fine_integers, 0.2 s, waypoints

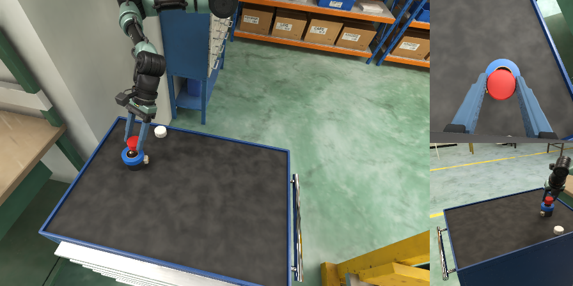R 514 -174 105, 46 -20 -87, -40 -92 0, 42. Camera 884 123 651, -62 -8 -78, -20 98 6
51383,-17437,10484,28739,-6017,7697,4204

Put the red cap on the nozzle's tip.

52700,-18358,9692,28904,-5554,7764,3207
